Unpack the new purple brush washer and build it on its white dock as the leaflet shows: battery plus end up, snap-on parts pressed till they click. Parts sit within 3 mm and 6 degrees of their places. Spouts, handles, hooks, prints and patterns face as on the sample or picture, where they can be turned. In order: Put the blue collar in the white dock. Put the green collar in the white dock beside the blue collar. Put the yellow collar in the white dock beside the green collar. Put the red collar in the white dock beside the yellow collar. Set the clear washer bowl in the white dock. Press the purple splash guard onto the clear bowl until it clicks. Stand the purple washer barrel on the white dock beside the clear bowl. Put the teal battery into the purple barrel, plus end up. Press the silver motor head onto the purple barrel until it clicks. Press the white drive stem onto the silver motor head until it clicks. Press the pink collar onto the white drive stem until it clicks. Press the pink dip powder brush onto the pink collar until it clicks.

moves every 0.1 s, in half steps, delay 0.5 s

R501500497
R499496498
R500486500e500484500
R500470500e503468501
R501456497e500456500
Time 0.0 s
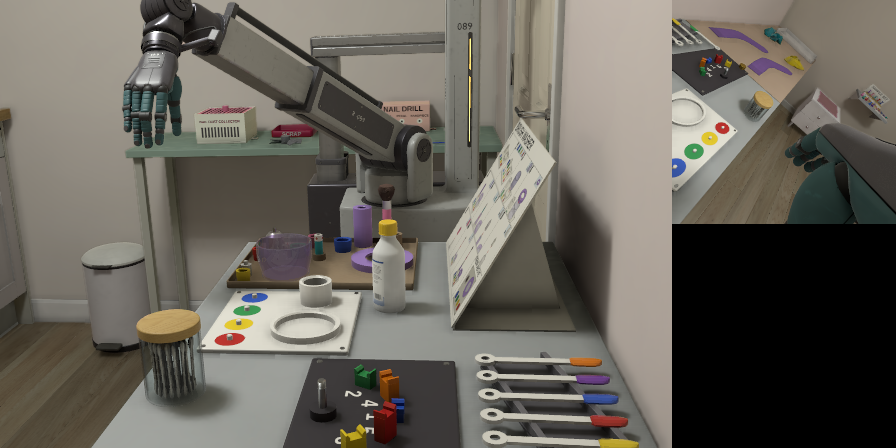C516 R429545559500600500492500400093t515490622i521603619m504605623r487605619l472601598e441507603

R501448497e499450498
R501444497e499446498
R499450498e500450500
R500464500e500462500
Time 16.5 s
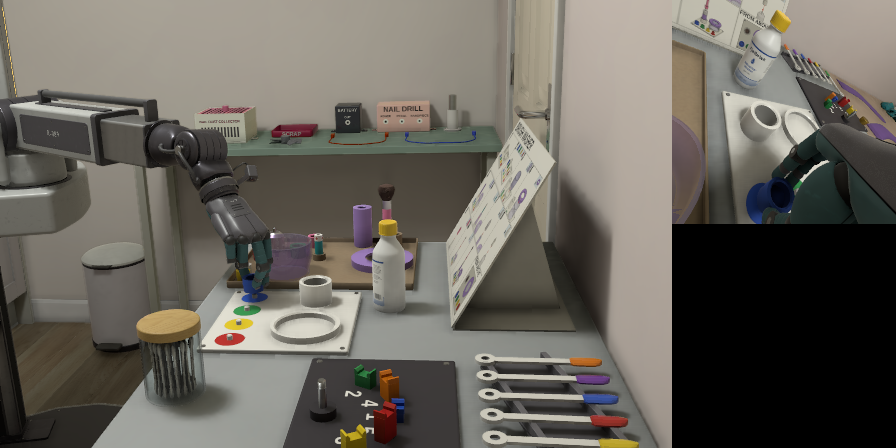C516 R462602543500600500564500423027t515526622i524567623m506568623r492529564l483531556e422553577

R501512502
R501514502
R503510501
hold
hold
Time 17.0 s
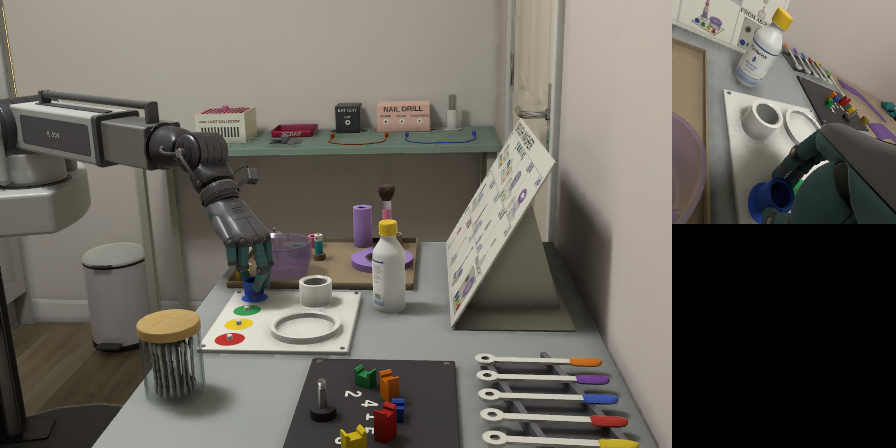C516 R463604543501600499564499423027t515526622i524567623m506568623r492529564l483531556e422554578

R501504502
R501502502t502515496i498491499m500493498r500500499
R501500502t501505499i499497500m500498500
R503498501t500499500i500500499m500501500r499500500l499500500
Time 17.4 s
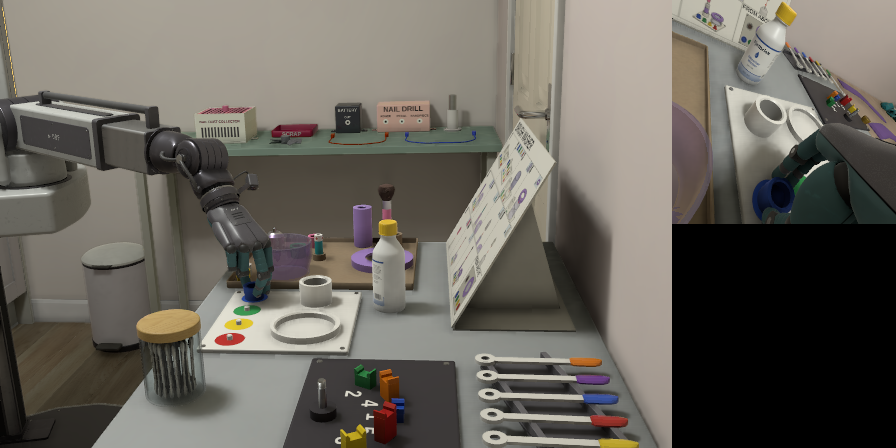C516 R463606543501600499564499423027t515526622i524567623m506568623r492529564l483531556e422556578

R503496501i500500499r499500500l500500499
Rt500499500i500501500r500500499l501500500
R501494502i500501500m500501500r501500500l501500500
R501490502t500498500i500503500m500503500
R501486502t500494500i500507500m500507500r500500503l500500502
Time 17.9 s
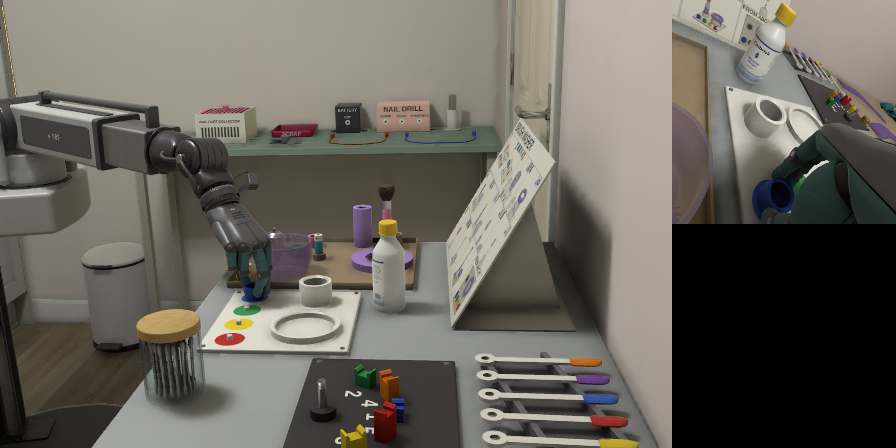C516 R463606543501600499564499423029t515525622i524568624m506569623r492529564l483531556e422556578

R501480502i500508500m500507500r499499506l500500509
R503464505500498500500i500505500m500504500r499501509l500499509
R506448513498492501500l500501507
R510442530494482502500l500501503
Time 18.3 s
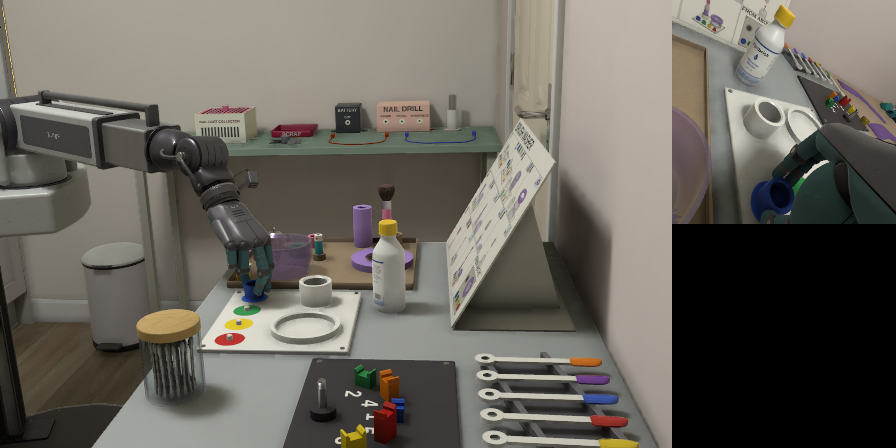C516 R463604543501600499564499423032t515523622i524570623m506571623r493529564l483531556e422554578

R514448548492472503500r500501503l500501502
R515466557492466503500r500501503l500501502
R516482558492464503500r500501503l500501502
R516492558492464503500r500501502l500501505
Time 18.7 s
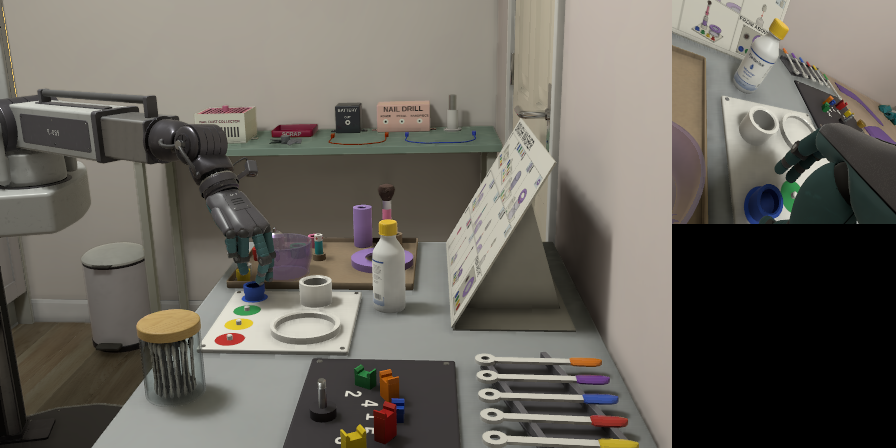C516 R463597544500600499566499425044t515518622i524577623m507577623r492529573l482530564e422548579

R516496558492466503500
R515498560492466503500r500500501
R515500560492466503500
R516500558492464503500
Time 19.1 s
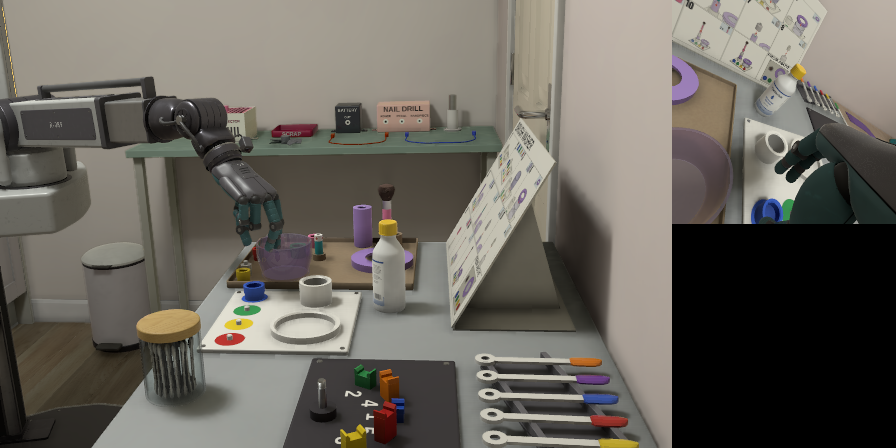C516 R466589555500600492582496442045t515518622i524577623m507577623r492531576l482532567e421542586

R516500558492464503500
R515500557492466503500
R516500558492466503500
R516500558492466503500
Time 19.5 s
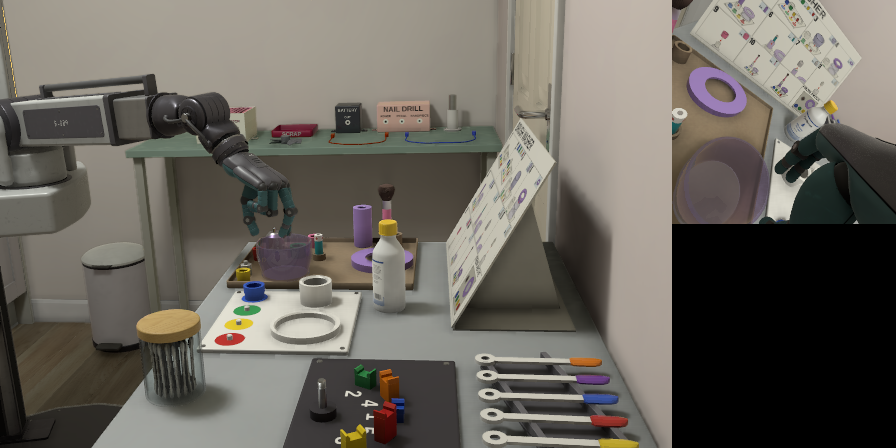C516 R469588567500599485594495465045t515518622i524577623m507577623r492531578l482532570e420542594

R515502560492464503500
R514508558493464504500
R515516557493466504500
R515532552494468502500
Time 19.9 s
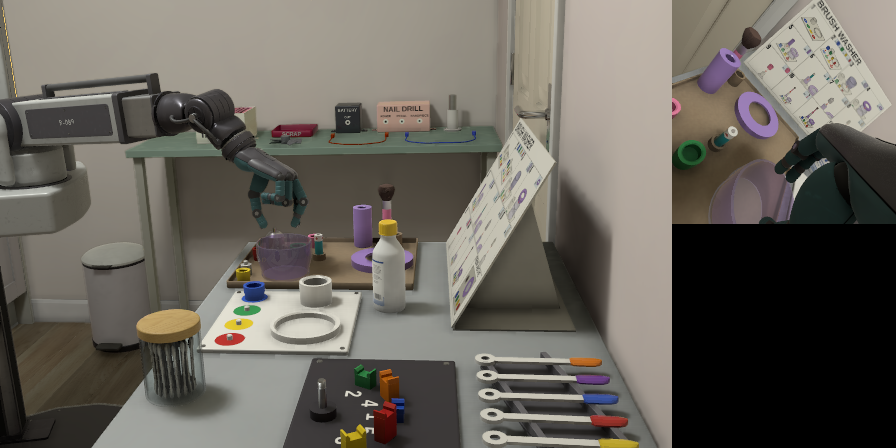C516 R472588579503598479599495491045t515518622i524577623m507577623r492531578l482532570e421542601

R512546545494472502500
R508548531497482502500
R504540514500492500500
R502524503
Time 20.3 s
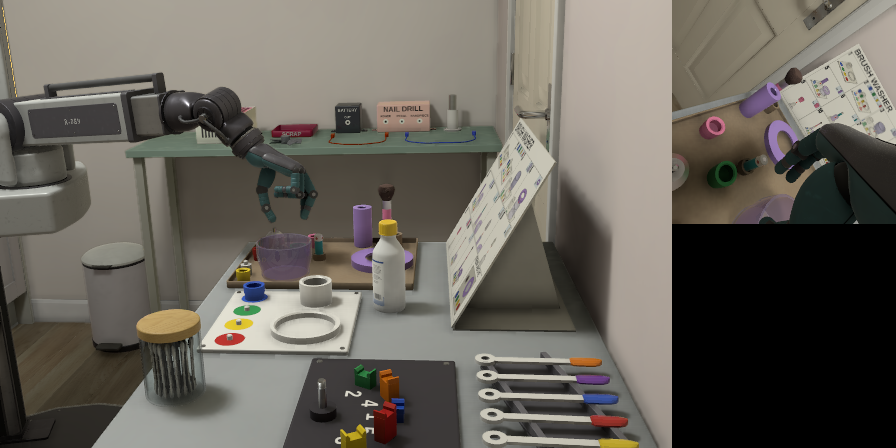C516 R475590592506596474598498518045t515518622i524577623m507577623r492531578l482532570e423543607

hold
hold
hold
hold
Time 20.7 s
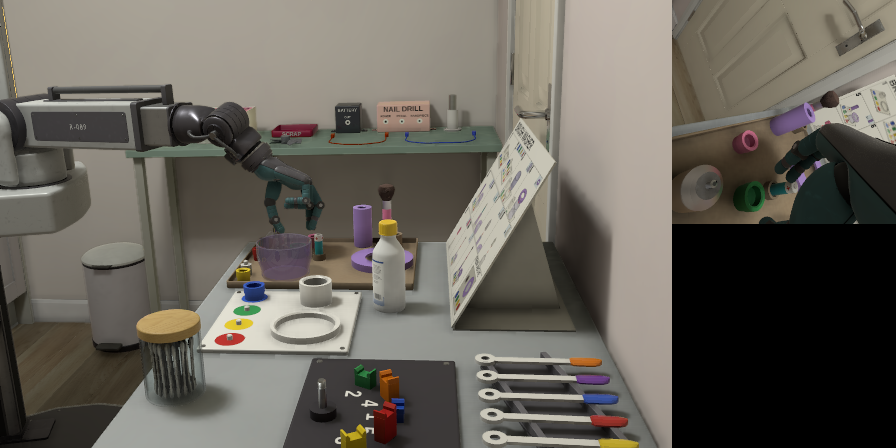C516 R476599599510596472595500532045t515518622i524577623m506577623r492531578l482532570e424551611

hold
R500502500
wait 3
R503514501
R503528501498500501500
R503532501
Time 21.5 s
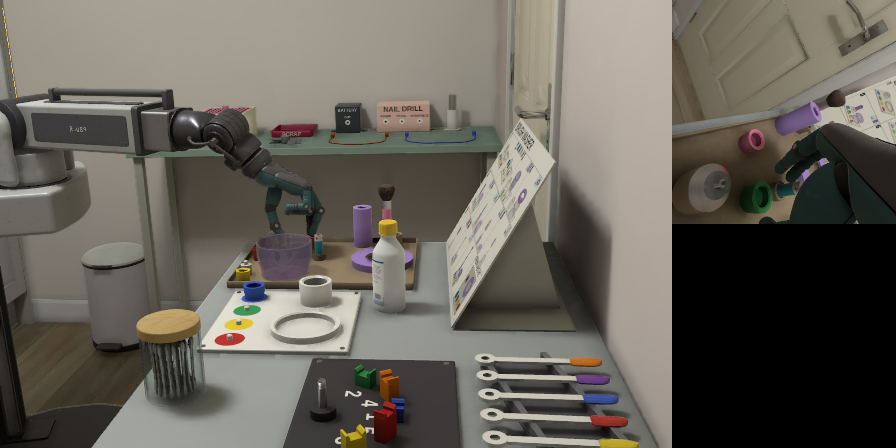C516 R476600599510596473595499532045t515518622i524577623m507577623r492531578l482532570e424552610

R503530501
R503520501
hold
R500500500
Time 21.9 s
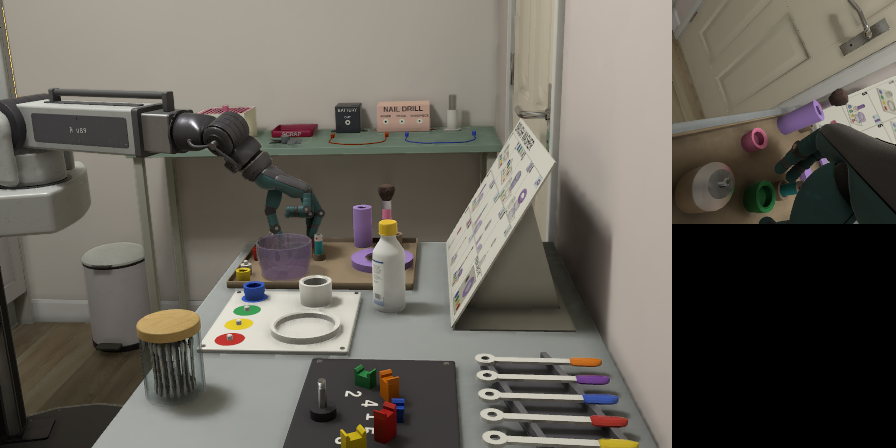C516 R476603598510596472595500532045t515518622i524577623m506577623r492531578l482532570e424554611

hold
Rt500503500i500497500m500498500
Rt500506500i500494500m500494500
Rt500509500i500491500m500491500
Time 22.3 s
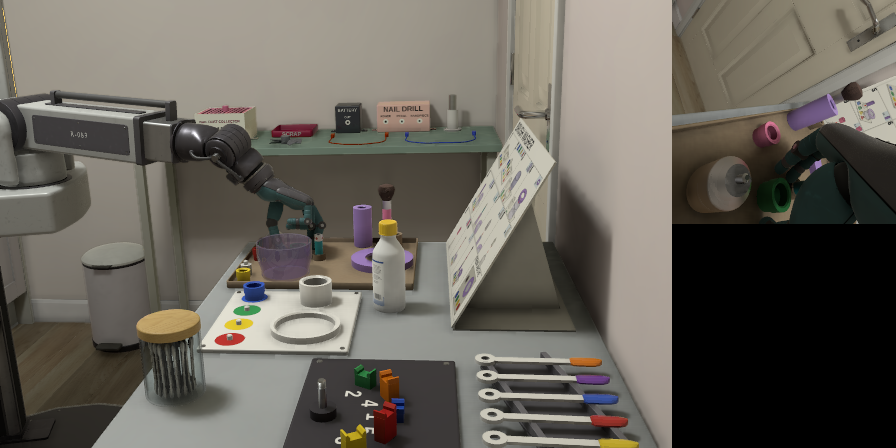C516 R477607598510596472595500532045t515518622i524577623m507577623r492531578l482532570e424557611

Rt500511500i500489500m500489500
Rt500511500i500493500m500489500
Rt500500499i499498500m500494500
Rt501507497i499495499m500497498r500500499l500500499
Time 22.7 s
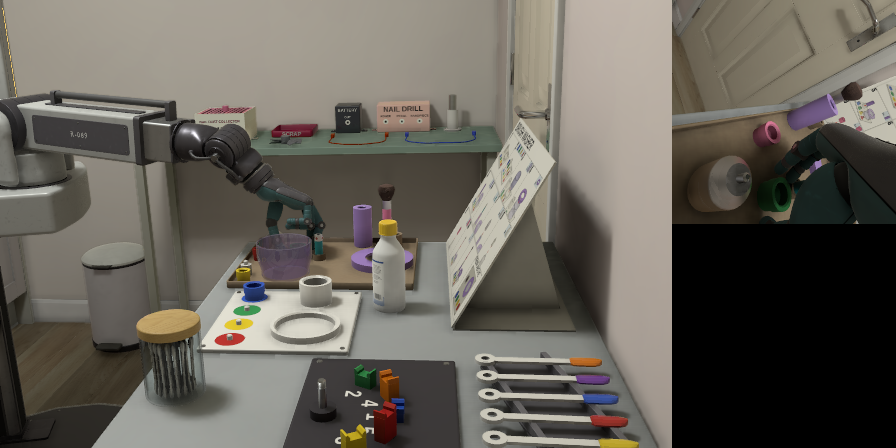C516 R476607598510596472595500532040t515520622i524574623m506575623r492531578l482532570e424557611

Rt502514495i499492498m499495497r500499496l501499497
Rt502516495l502499496
R503496501i499492499m500494498r500499496l502499496
R503490501i498491499m500494498r500499496l502499496
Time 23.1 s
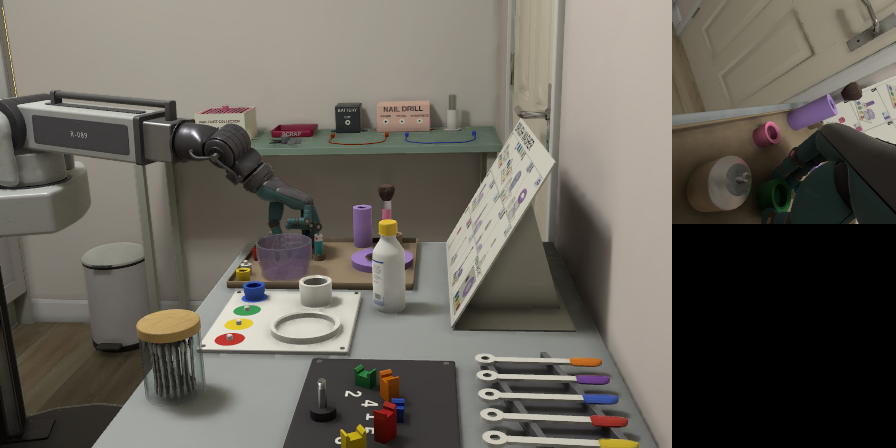C516 R476607598510596472595500532026t515526623i524567623m507566624r492531578l482532570e424557611

R502474499t501514496r500499496l501499496
R502454499m500493497r500499496l501499496
R500428496t501515496r500499496l501500496
R499412487r500499496
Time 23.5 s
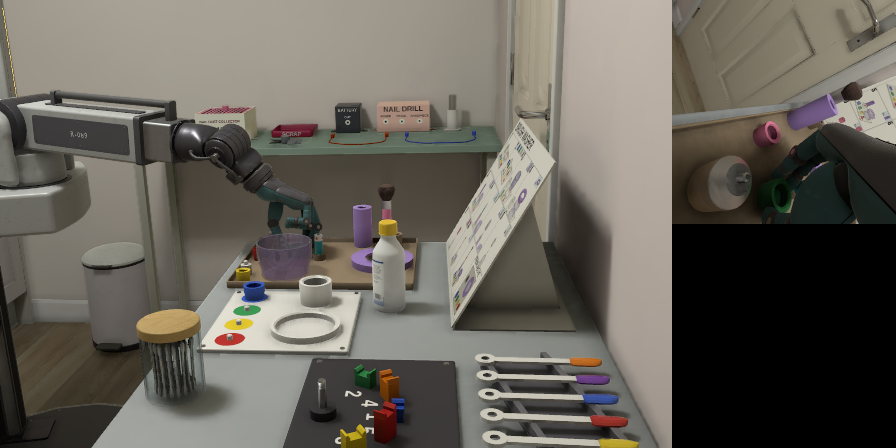C516 R477607598510596472595500532024t515527622i525566623m506566623r492530575l483531566e424557611

R494418461t501517495i499492498m500492497r500499496l500500498
R488440434t502519494i499491498r500499496l500500498
R481472412t502520494m500491497r500499496
R479496402l500501499
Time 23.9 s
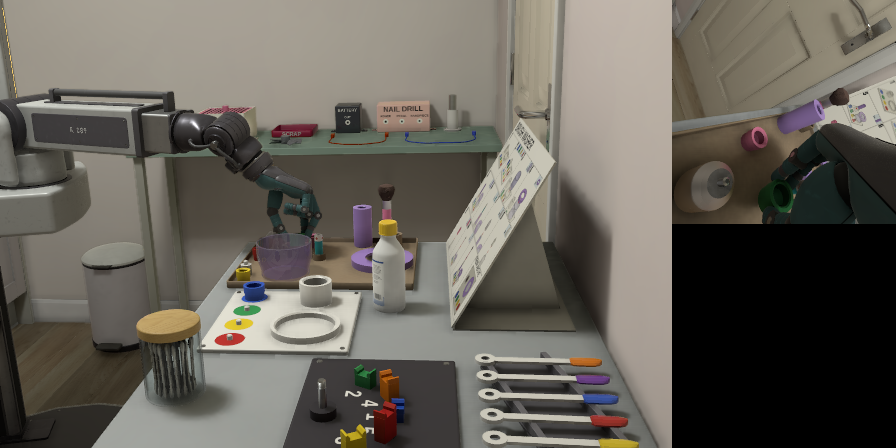C516 R476597598510596472595500532024t515527622i524565623m506566623r492529571l484530561e424549610

R479510402t502519494r500500497l500501499
R479512402
R479514402
R479514402
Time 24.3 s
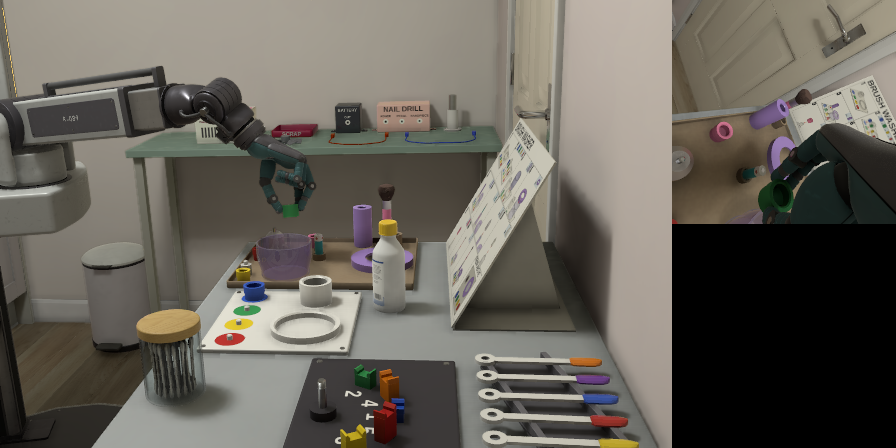C516 R474584585510596472595500532023t515527622i524565623m506566623r492528567l484530558e422538600

R479514402
R478514404
R478518404i498490498r499501498
R480524406
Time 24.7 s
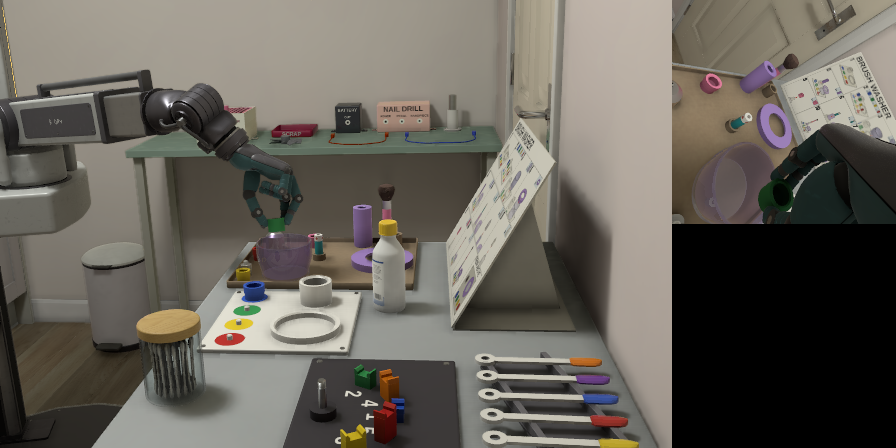C516 R469586564510596473595499532023t515528622i525565623m506566623r492528565l483531556e419540581

R483542423
R487558444
R495554470
R499540487
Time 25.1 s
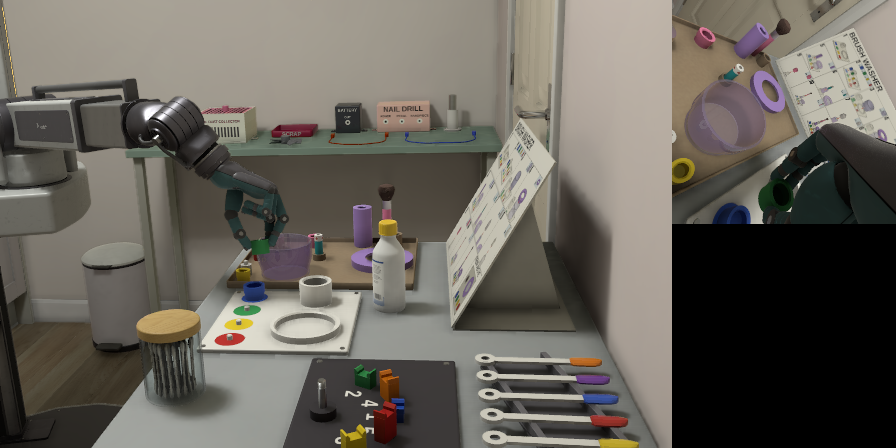C516 R464589543510596473595499532023t515528622i525565623m506566623r492528565l483531556e417543562

R502520499
R502506503
R502500503
hold
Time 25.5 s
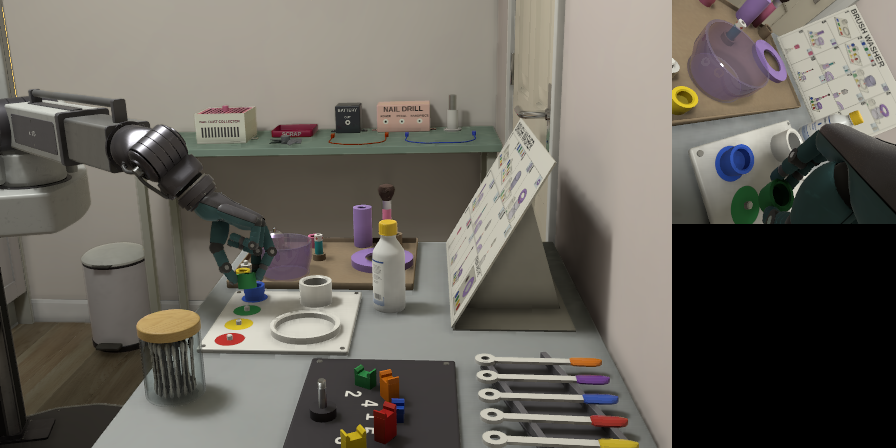C516 R461600529510596472595499532023t515528622i525565623m506566623r492528564l483531556e415551550

R503500501501500502500
R503500501508500502500
R502500499517500504500
R501500497526500507500
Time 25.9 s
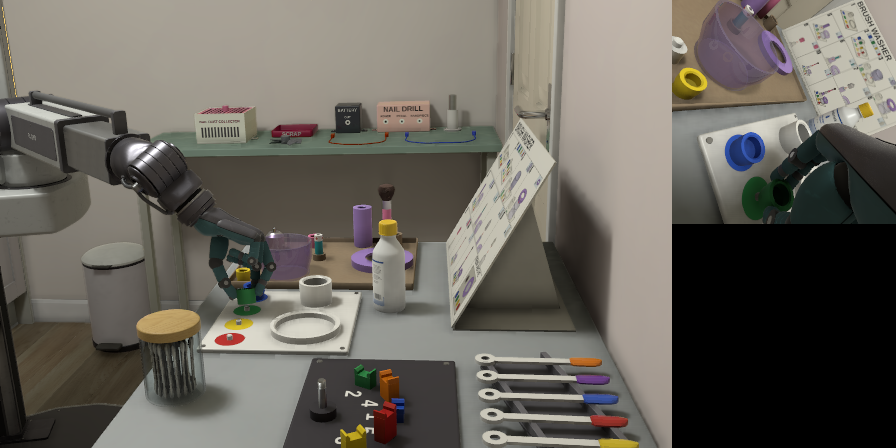C516 R461603529510596472595500532023t515528622i525564623m506566623r492528564l483531556e415554550

R501500497532500508500
R502502496526500507500
R501502497518500505500
R502500499508500502500
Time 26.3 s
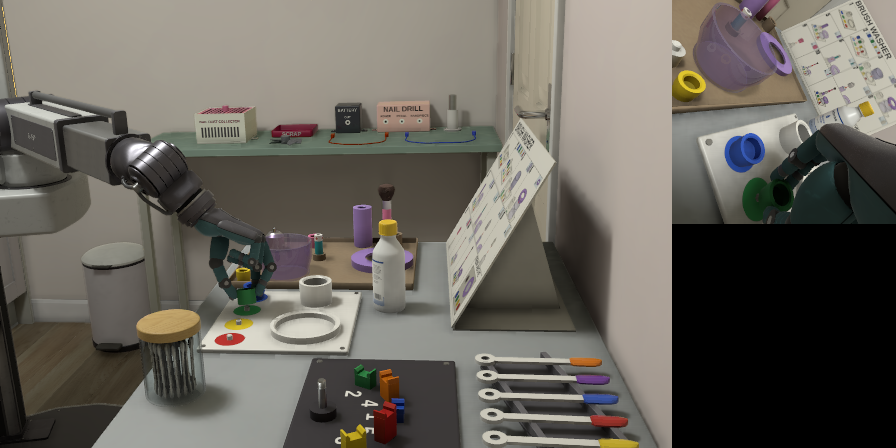C516 R461603529508597478595499532023t515528622i525564623m506566623r492528564l483531556e416554547

hold
R502500503
R502500503500500500500
hold
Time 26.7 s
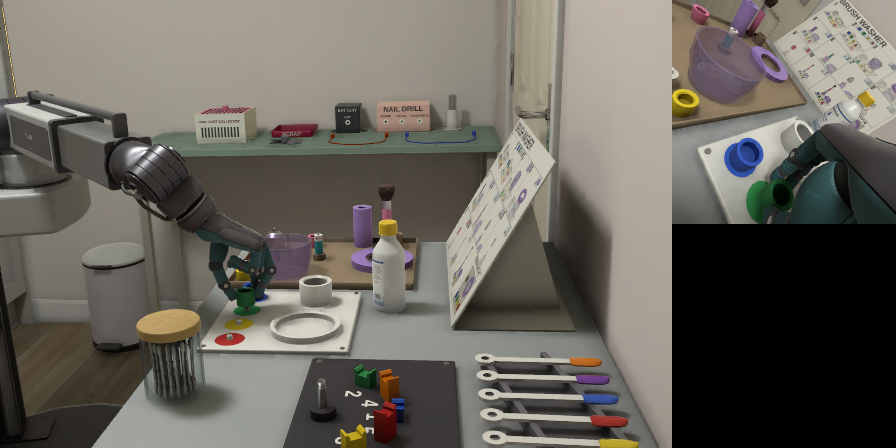C516 R461603529503600496595498532023t515528622i525564623m506566623r492528564l483531556e418554538

hold
hold
hold
hold
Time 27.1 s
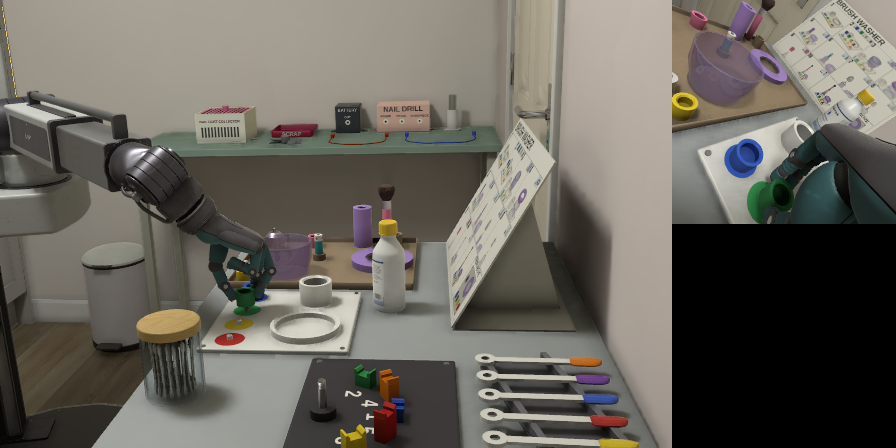C516 R461603529504600498595497532023t515528622i525564623m506566623r492528564l483531556e418554538

R504504502
R503508501502500499500
R503510501
R501510502
R501510502
R501510502
hold
Rt503518494i497490497
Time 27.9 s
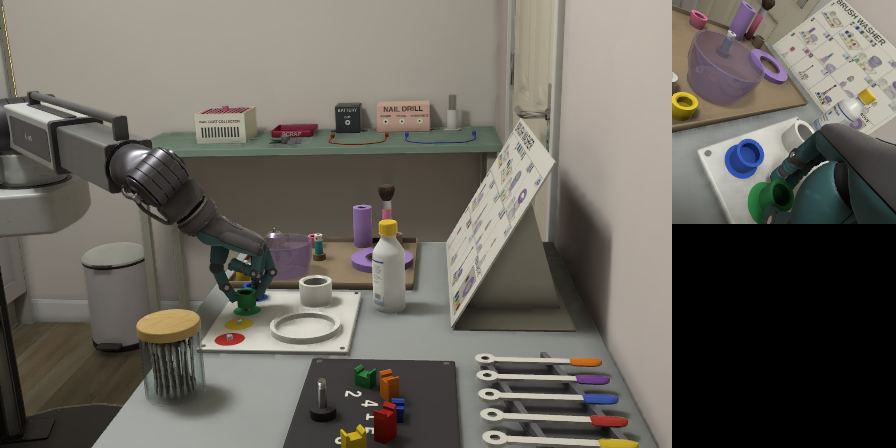C516 R461604529504600498595497532023t515528622i525564623m506566623r492528564l483531556e418555537

hold
hold
Rt502514496i499492498m500493497
R501498502t501505499i500497500m500498499r500500499
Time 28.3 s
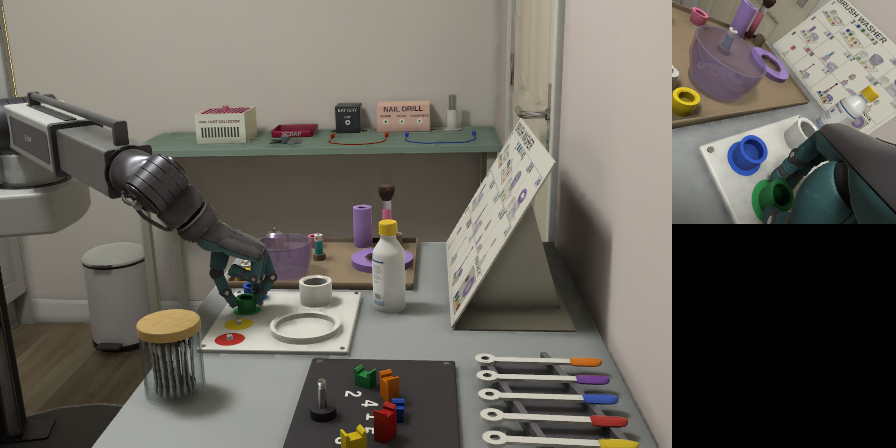C516 R461606529504600498595496532023t514528622i525564623m506566623r492528564l483531556e418557537

R501496502t500499500i500500501m500501500r500500499
R503496501i500501500r499500500
R503494501t500499500m500501500r499500500
R501490502i500501500m500501500r500500499
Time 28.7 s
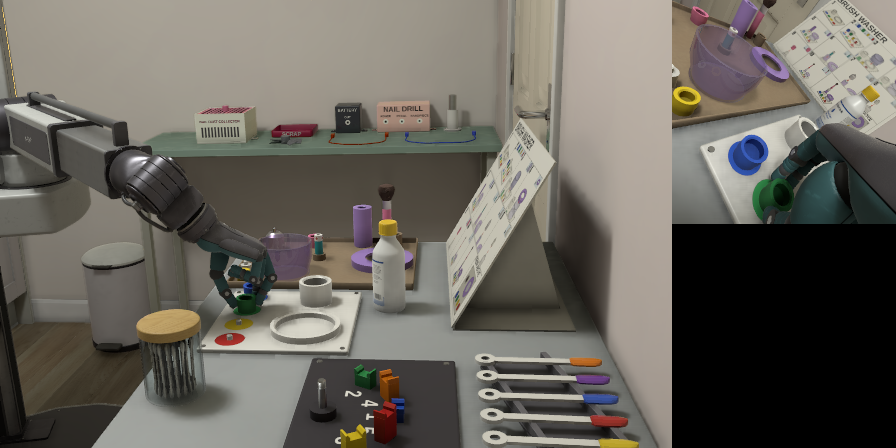C516 R461606529504600498595497532023t515528622i524565623m506566623r492528564l483531556e418557537

R501486502t500498500i500504500m500503500r500500499
R502482503500502500500t500494499i499509499m500506500r500500503l500499504
R502476511501508502500t500493500m500507500l500500505
R500474522501516502500t500496500r500502509l499501509
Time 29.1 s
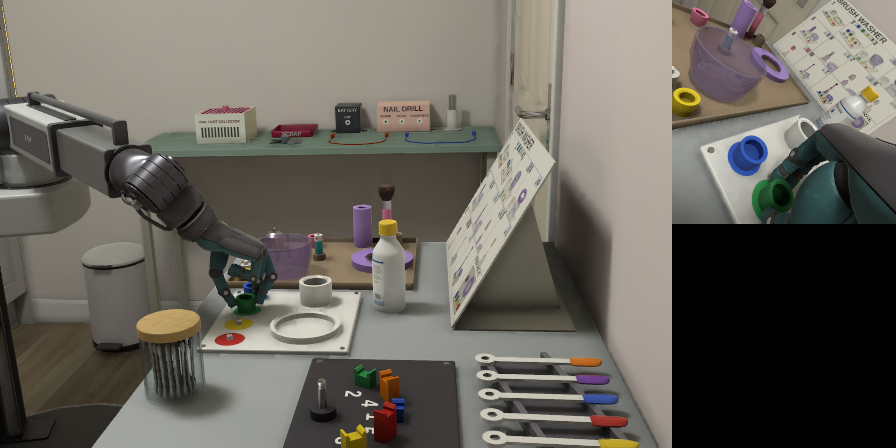C516 R461605529504600498595497532027t515525622i524566623m506568623r492528565l483531556e418556537

R497480533500526500500i500502500m500502500l500501506
R496486541500534500500r500501505l500500506
R494490542501536502500r500502504l500501506
R493494545501536502500r500501503l500500504
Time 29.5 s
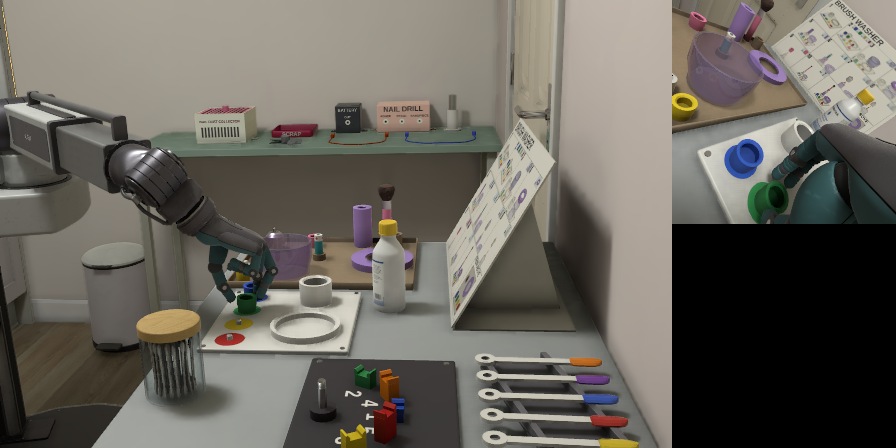C516 R461602529504600498595497530036t515522622i524572623m506572623r492528567l483530558e418552539

R495496544500536500500l500501502
R494498542500536500500l500501502
R495498544503534501500r499500501
R495500544503534501500
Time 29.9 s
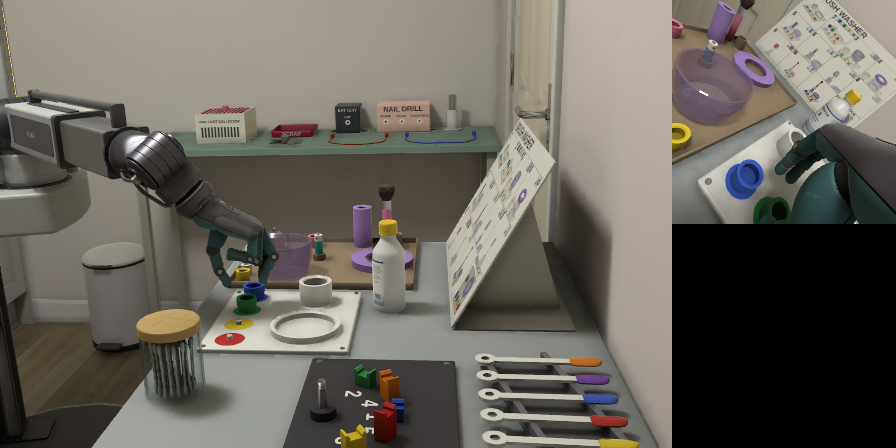C516 R460598536503600498599497510042t515519622i524576623m506576623r492530575l482531566e414550552

R497500543501536502500
R497500543501536502500
R495500544501536502500
R494502542501534502500
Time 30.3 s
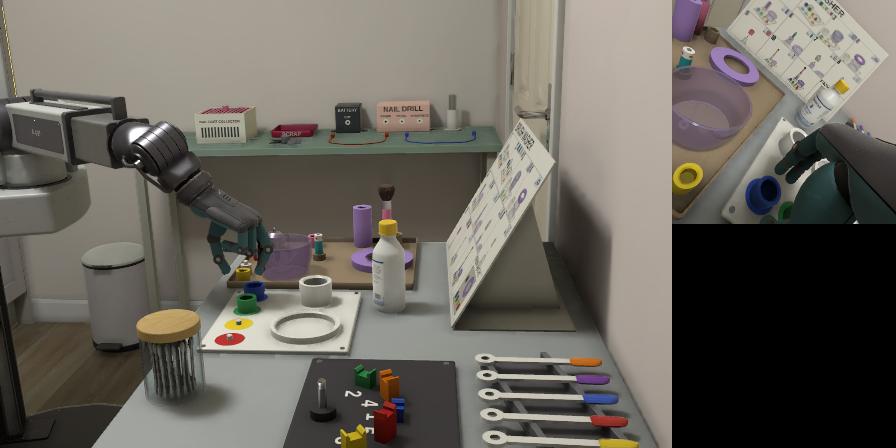C516 R458598545502600499599498483042t515519622i524576623m506576623r492531578l482532569e411549567

R496506541501534502500
R496508538501532502500
R497512528500524500500
R499514517500516500500
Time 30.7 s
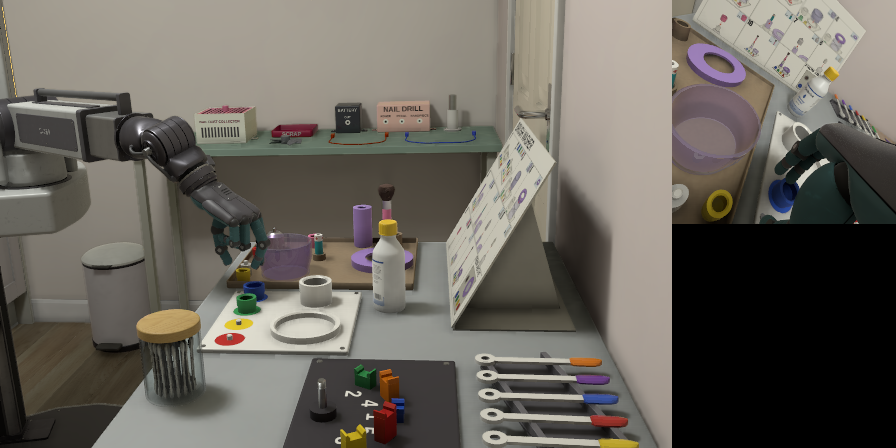C516 R457598554501600500591499458042t515519622i524576623m506576623r491531579l482532570e411549581

R501508509
hold
hold
R503514501501500502500t500502500i500498500m500498500
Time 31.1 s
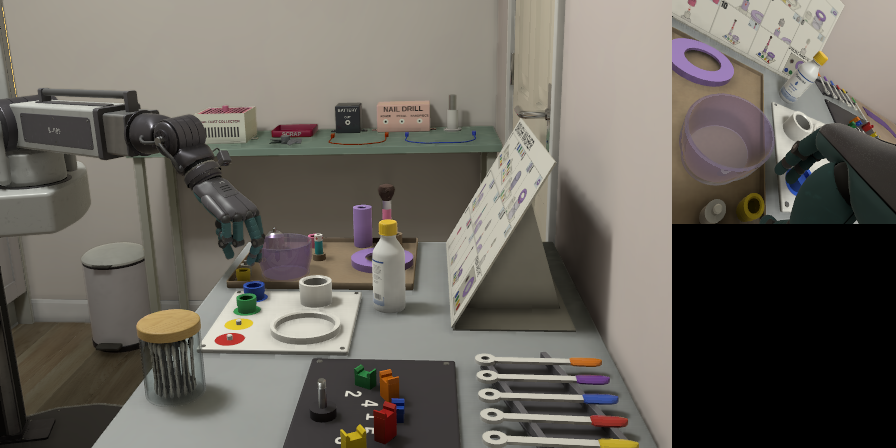C516 R455599563501600500578500437042t515519622i524576623m506576623r491531579l482532570e411550593

R501526502t501504500r500500499
R501530502t501510498i500495500m500495499r501499497l501500499
R503524501t500501500i500499500m500499500r500500499l500500501
R503516501
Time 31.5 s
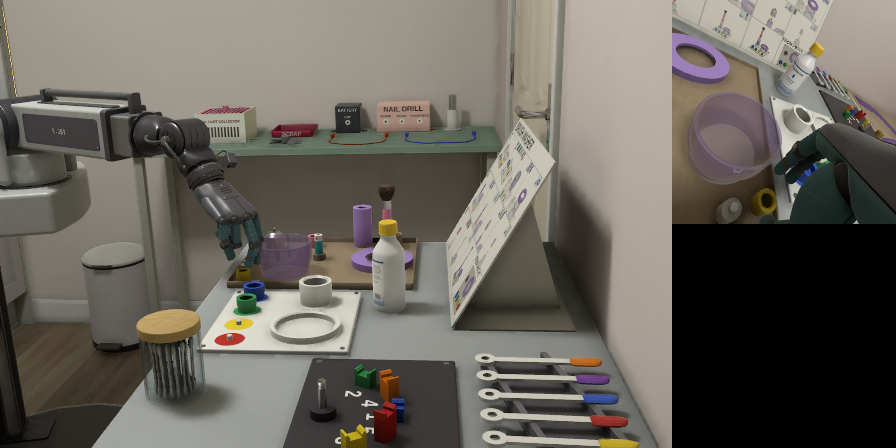C516 R455600564501600500575500433042t515519622i524576623m506576623r491531579l482532570e411551594

hold
hold
hold
Rt500503500i500496500m500496500
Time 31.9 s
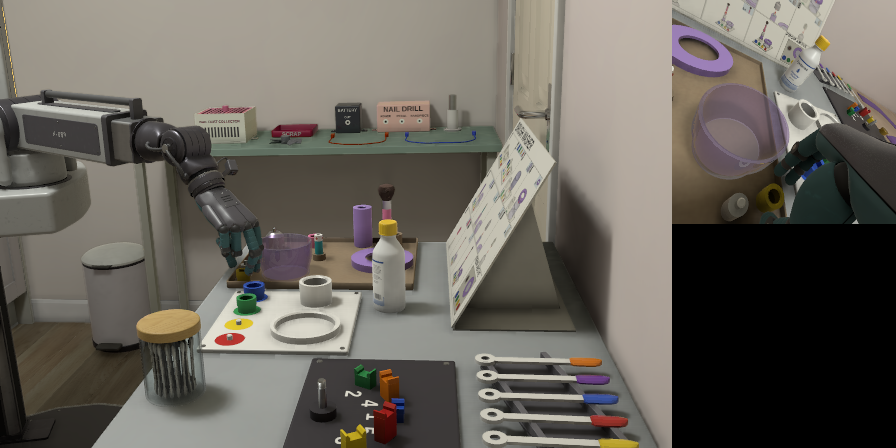C516 R455605564500600501575500433032t515525621i524572623m506572623r491531578l482532569e411555594

Rt500507500i500492500m500493500
Rt500510500i500489500m500490500
Rt500511500i500489499m500489500
Rt500509500i500494499m500495500
Rt500503499i499499500m500498499
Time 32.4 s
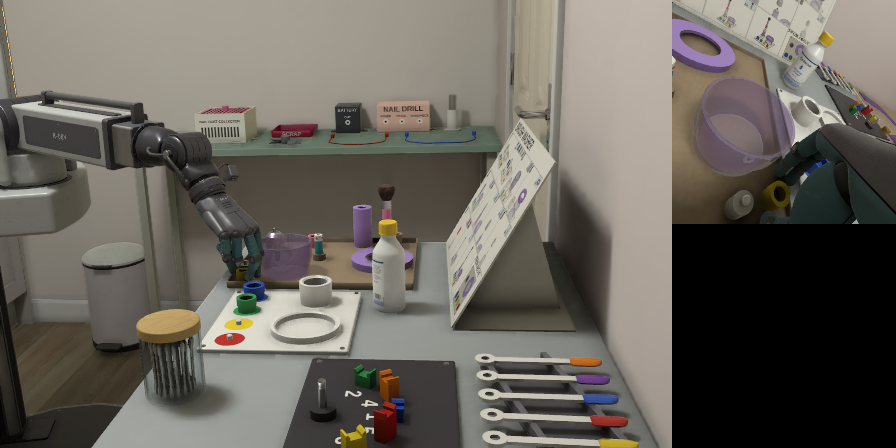C516 R455607564500600501575500433035t515523622i524573623m506573623r491531578l481532570e411556594

Rt501510495i499497499m500495497r500499497l501500498
Rt502517493i498493498m499492496r501499496l502499496
R503498501t502518493i499491498m499491496
R503494501i499490498m499490496r500499496l502500496
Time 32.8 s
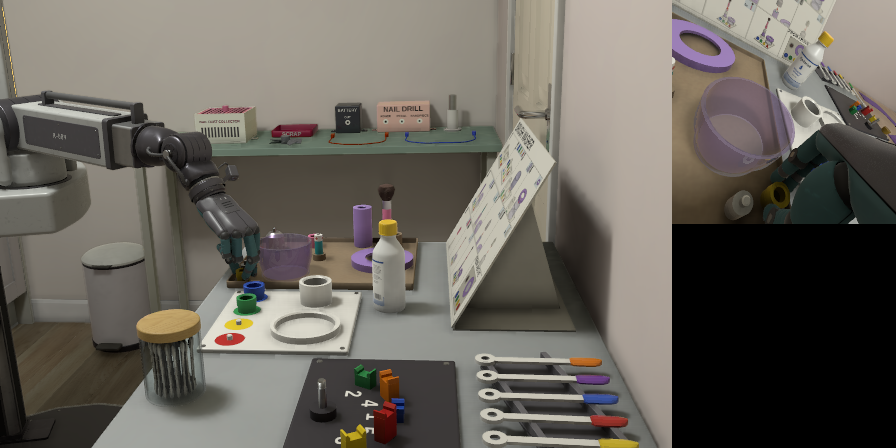C516 R455606564500600501575500433019t515530623i524562623m506564624r491531578l481532570e411556594

R502482496r500499496l502500496
R501462487r500499496
R504452462r500499496l501499496
R510456427r500499496l500499496
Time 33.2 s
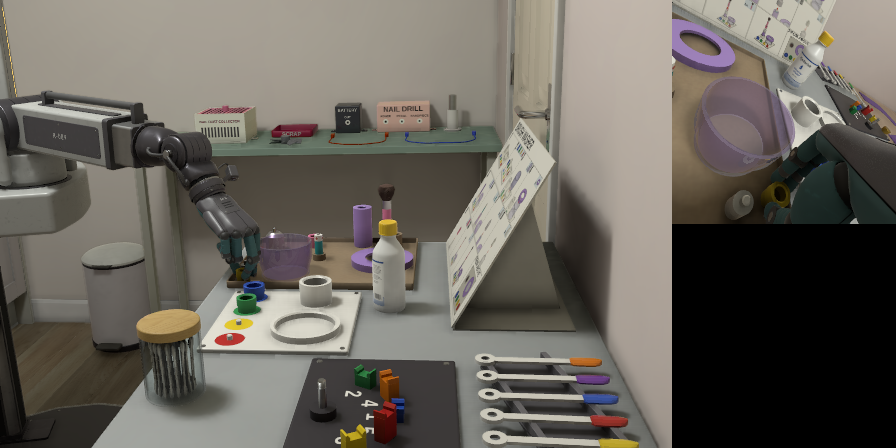C516 R455606564500600501575500433017t515531622i524563623m506564623r492530575l483531567e411556594

R512470401
R513482391i498492498r500499496l500500497
R512490390r500499496
R512494390
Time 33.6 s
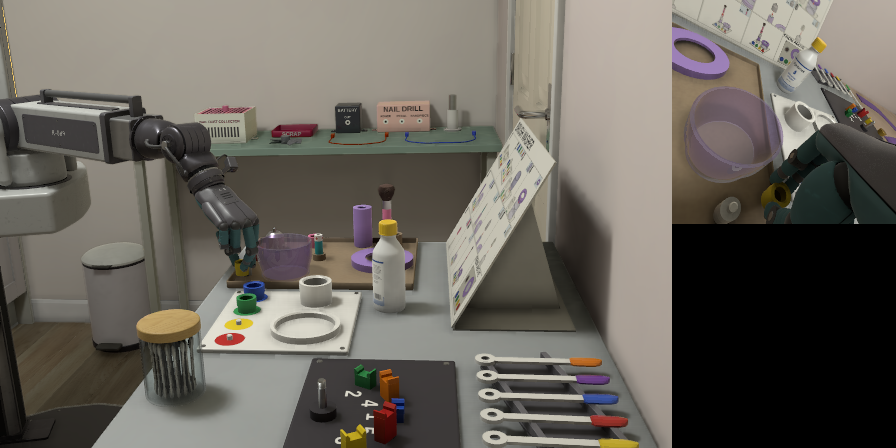C516 R455599561500600501575500433016t515531622i524562623m505563623r492529571l484531562e412550591

R511502393
R512518401r500501498l500501499
R509532425
R504540459
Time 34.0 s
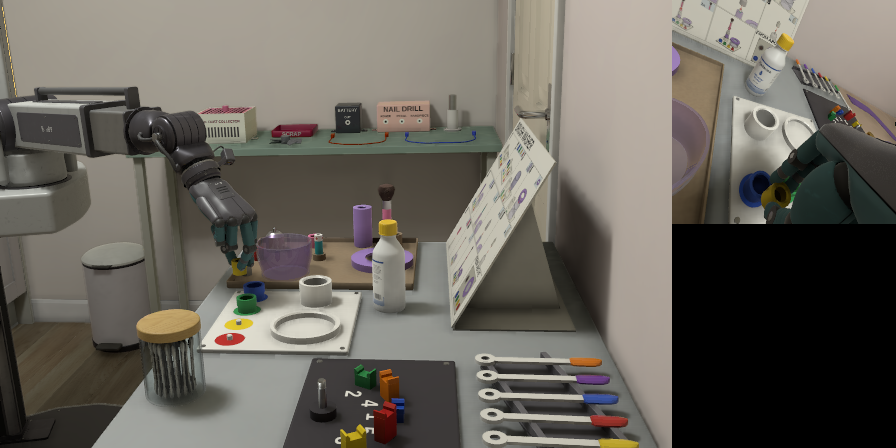C516 R457595538500600501575501434016t515531622i524562623m505563623r492528567l483530558e416546570

R502532489t501517494r500501498
R502514499
hold
hold
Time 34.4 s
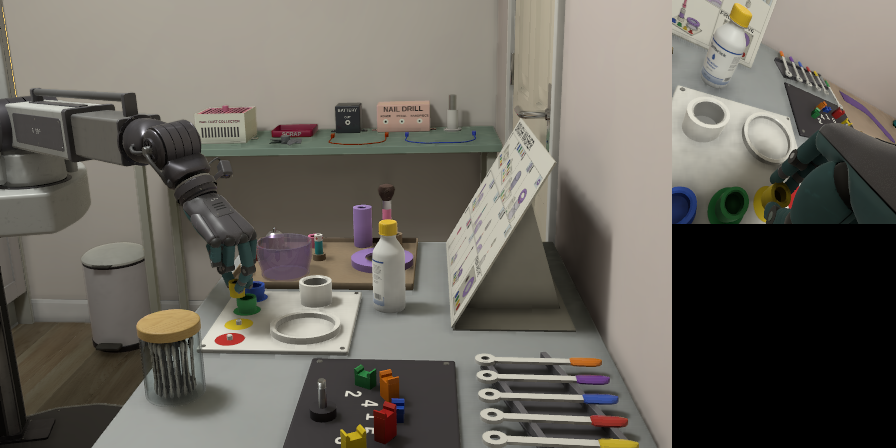C516 R460598517500600501575501433016t515531622i524562623m505563623r492528565l483531556e420549551

R500504504499500498500
R500508504
R500510504499500498500
R502510503
